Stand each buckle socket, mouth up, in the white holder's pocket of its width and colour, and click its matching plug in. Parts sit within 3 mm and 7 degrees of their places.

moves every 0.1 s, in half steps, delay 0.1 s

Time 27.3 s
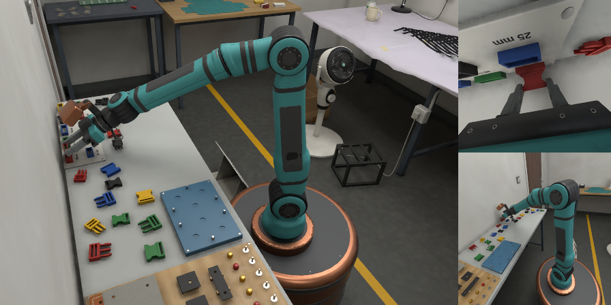C537 R373684489420549465540501408046

R504500502499500501500
hold
R503500500
hold
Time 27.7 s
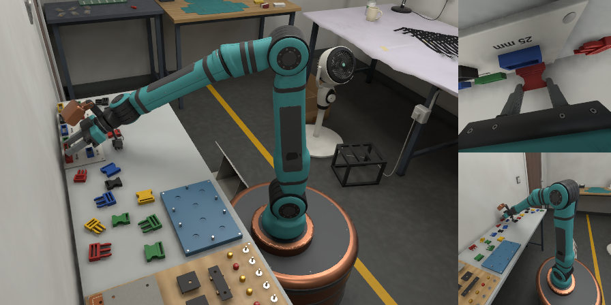C537 R373684490419546464540499409046

R503500500500500500522
hold
hold
hold
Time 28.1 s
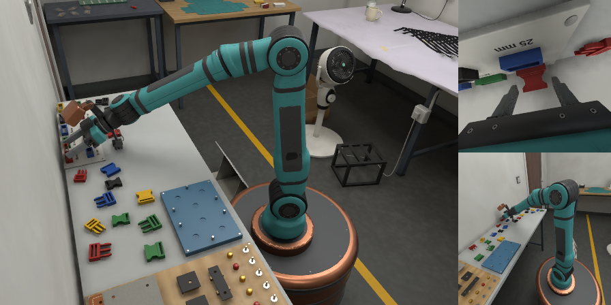C537 R373685490419546464540499409068

hold
R504482502
R508458503
R518426499500498497500
R530396494502494496500
R544398462504480493500
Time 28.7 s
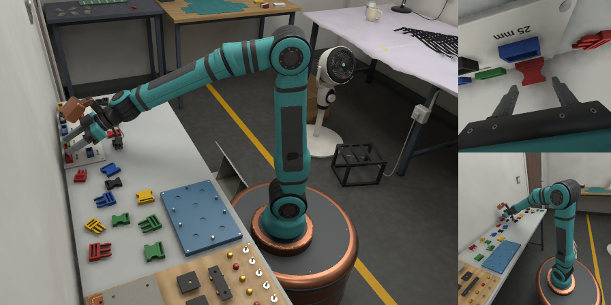C537 R374680490419546464541499409068

R561422418507464487500
R572460378512448483500
R578486355515438481500
R581502347516434479500
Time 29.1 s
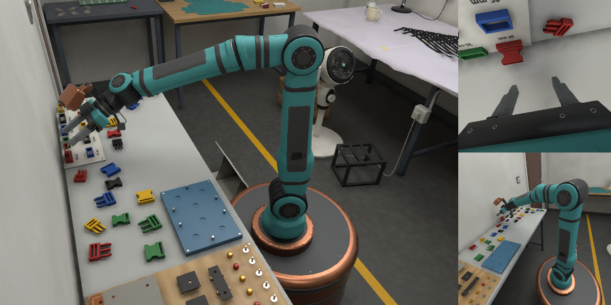C537 R382667480428552454554499416068

R581512344518432481500
R583518343519432482500
R583522343522432485500
R583526343523432487500
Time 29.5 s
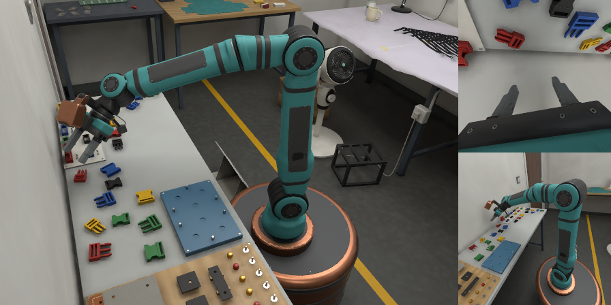C537 R394668456453564439580500439068

R580528343523432489500
R580532343524432491500
R577536342524432494500
R578540344524434496500
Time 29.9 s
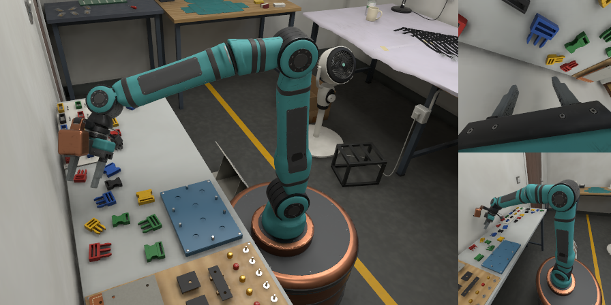C537 R406673432480574436596500471068

R575544347523436498500
R571548359521440499500
R560550377518448499500
R548548405514458500500
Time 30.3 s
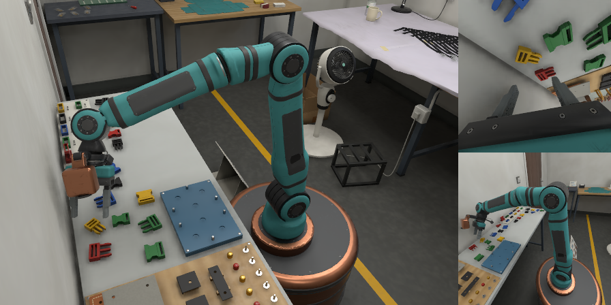C537 R416679411500582443600501501068

R535544432510470502500
R522534460
hold
R507508493
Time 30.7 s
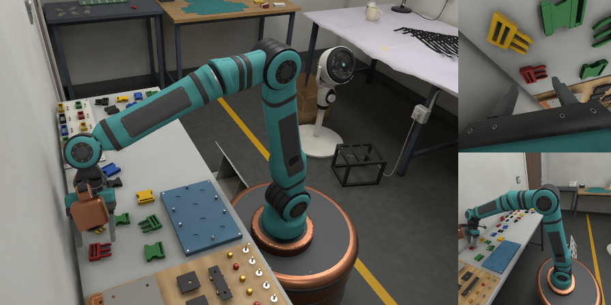C537 R424687396512587451597500524068

hold
hold
hold
R501500499
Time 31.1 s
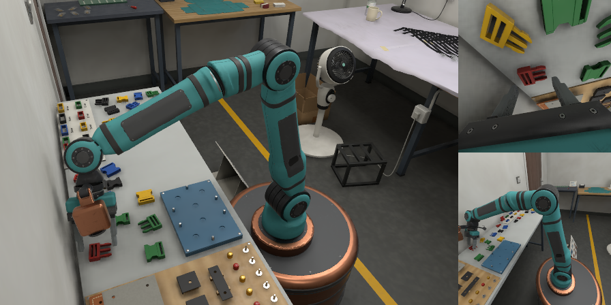C537 R424689395512587452597500525068

R503514500
R504530499
R506532500
R503522500
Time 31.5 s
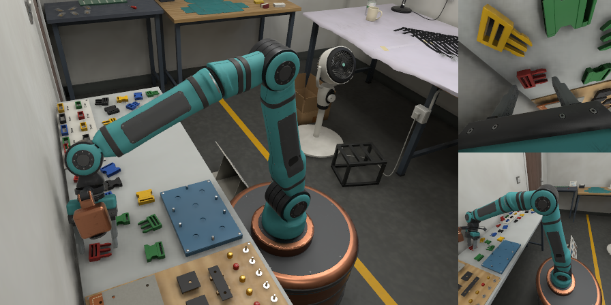C537 R425691395512587452597500525068

R503510500
R503504500500500500460
R503500500500500500460
R503498500500500500460
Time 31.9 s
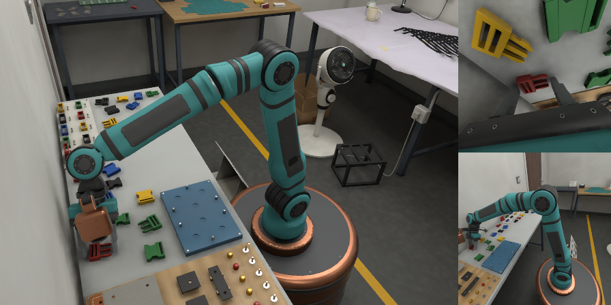C537 R425694395512587451597500525053

R503498500500500500490
R501494501500500500490
R503478506500500500490
R507458516500498500500
R511434541
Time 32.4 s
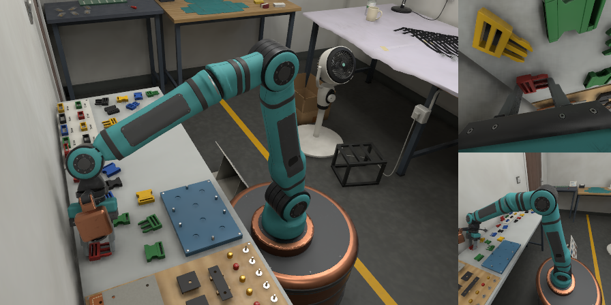C537 R425693395513587452597500525051

R519422573500496500500
R526422607500492500500
R533434634500490500500
R538454651500490500500
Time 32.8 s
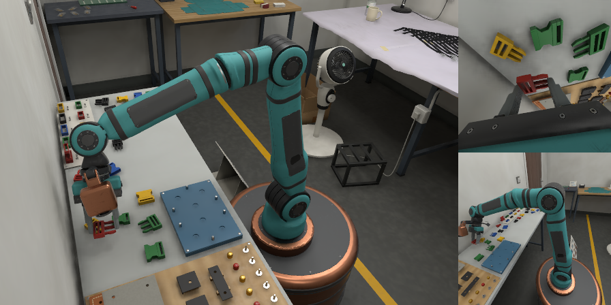C537 R427682407514586452596500528051

R539474661503490500500
R540492665503488500500
R540508665503488500500
R539526661501488499500
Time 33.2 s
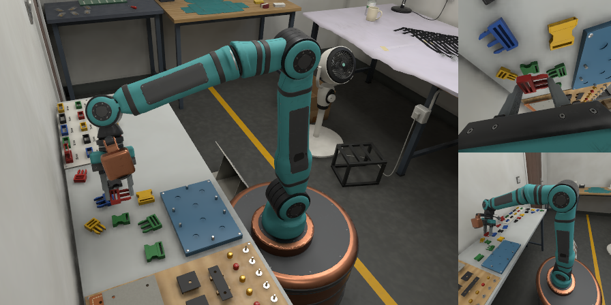C537 R433677432516586452594501533051

R538542651501490499500
R531556627501492499500
R527566598503494500500
R516564564
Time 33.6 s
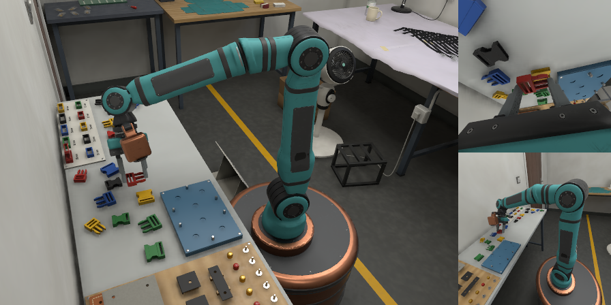C537 R437684454519586453592500538051

R510558537
R507540519501498501500
R504526507
hold
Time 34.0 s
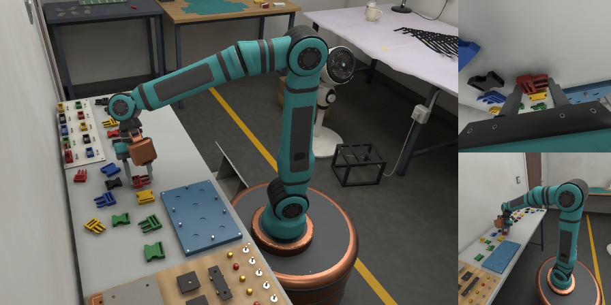C537 R439693461520587454592500540051

R503504500500500500500
hold
hold
R503498500500500500517
hold
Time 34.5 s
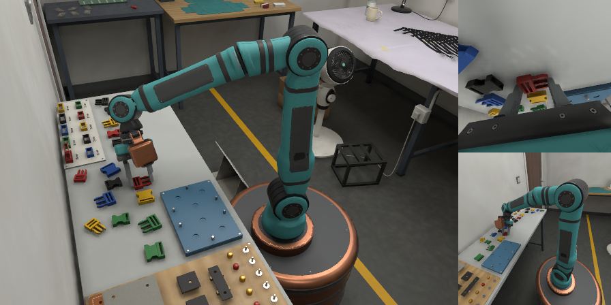C537 R439694461520587454592500540051

hold
hold
R501492501504506502500
R500480503510518505500
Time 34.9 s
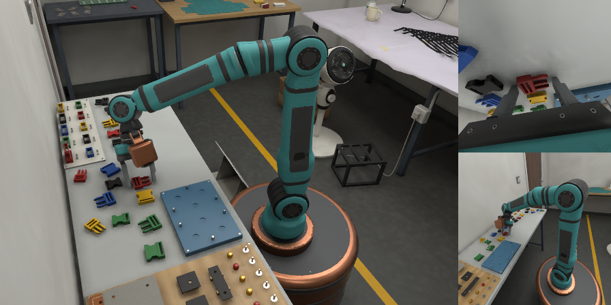C537 R439694461520587454592500540068

R497470503522538506500
R496466504535562508500
R494468503548582507500
R493476501555594503500
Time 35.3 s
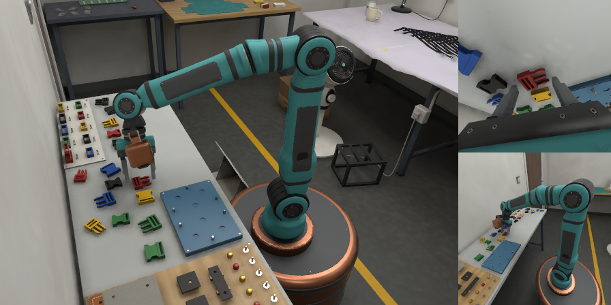C537 R438690461508592463598499519068

R493480498557598496487
R493484498558602489500
R493488498557604479500
R493490498556606472500
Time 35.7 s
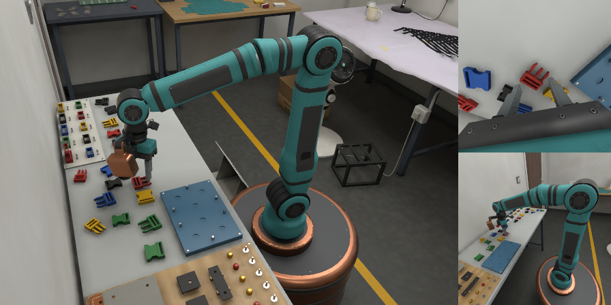C537 R437687461499600492594498466055

R493496498551604463500
R494500497544596462500
R496504498534582463500
R499508499524564470500
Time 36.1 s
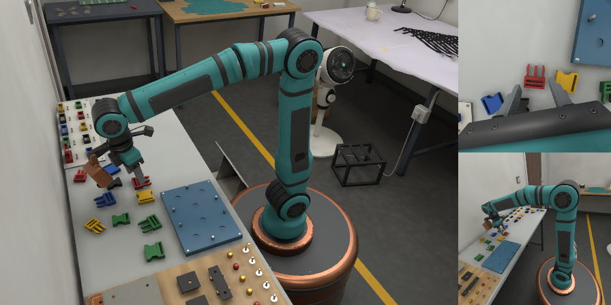C537 R436687461520597514562499421055

R500508500515544478500
R500506500507526487500
hold
hold
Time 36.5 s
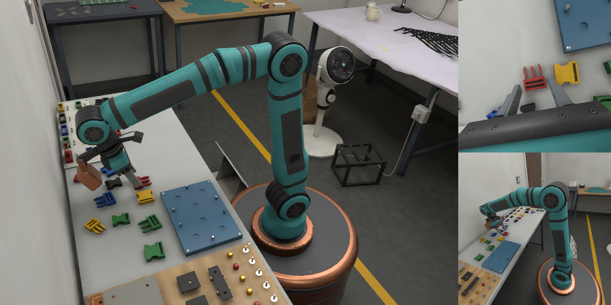C537 R435689461535592516541500409055

hold
hold
R503514500
R504530502
R504532502
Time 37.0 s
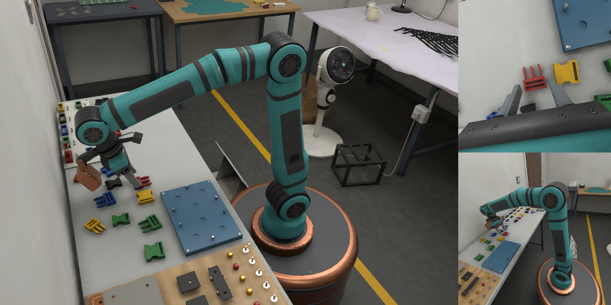C537 R435690461535592515540500408055

R503524500
hold
R503504500500500500460
R503500500500500500460
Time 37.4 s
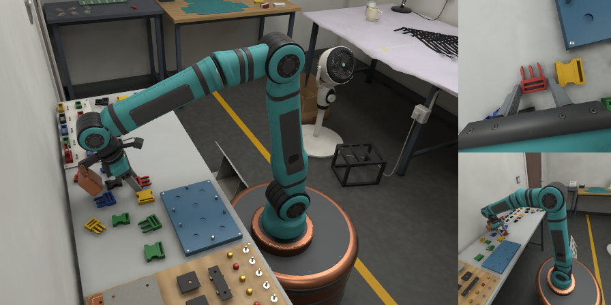C537 R435694461536592515540500408055

R503498500500500500460
R503498500500500500490
R500496503499500501490
R490484507497500508490
R473468515491500520500
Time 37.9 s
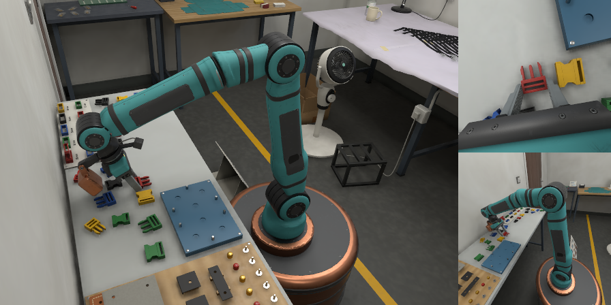C537 R435694461536592515540500408047

R445452527485500539500
R420442540477500557500
R395440552469500575500
R378438560465500585500
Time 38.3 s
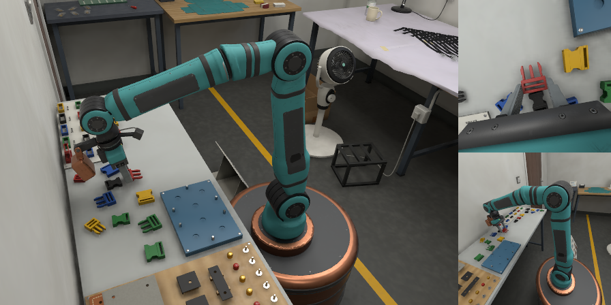C537 R428689464521597509540500408047

R369440565462500591500
R365440567462500594500
R362444567462500596500
R366446565462500596500
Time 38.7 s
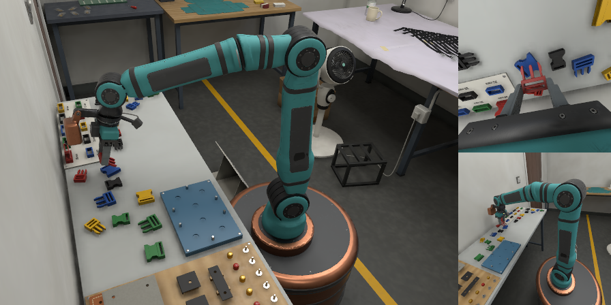C537 R405679474471594485540498409047

R382454561468502585500
R401462555472502573500
R419470548477504560500
R431478540480502552500
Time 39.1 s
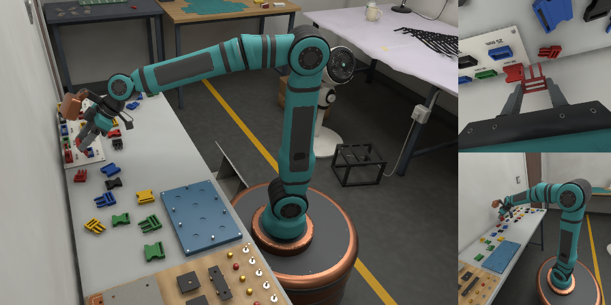C537 R387673482434569469541499409047

R441482536483504543500
R450486531486502538500
R458490526488502531500
R468494519491502525500
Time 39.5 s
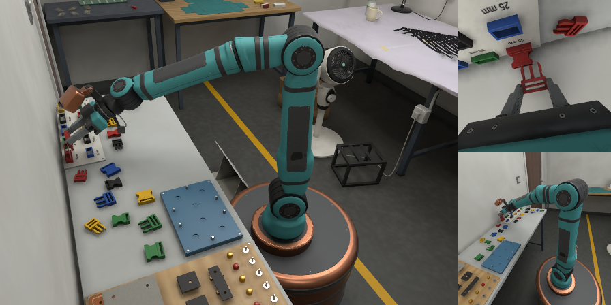C537 R377670487420548464541500409047

R478498515492502518500
R488498508
hold
hold
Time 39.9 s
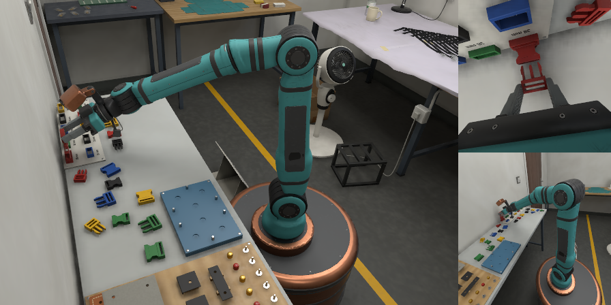C537 R373670489416539463540500408047

hold
hold
R503500500
R503504500
R501512501500498500500
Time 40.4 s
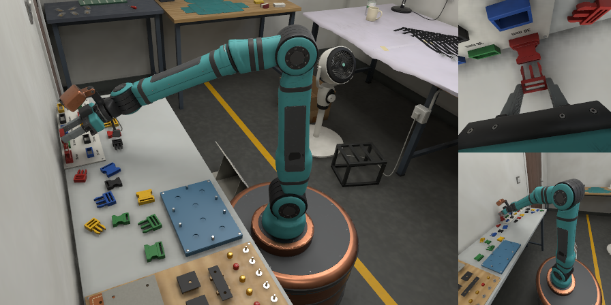C537 R373671489416539463540500408047

R501516501
R503514500
R503508500500500500500
hold
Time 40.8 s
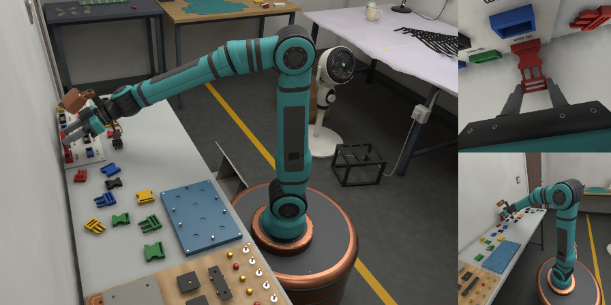C537 R373673490416539463541500409047

R503498500
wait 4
R503494500
hold
hold
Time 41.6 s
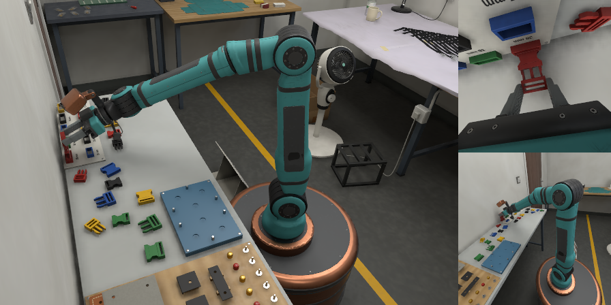C537 R373674490416539463540500409047

hold
hold
R503512500
R501528499
R501540499
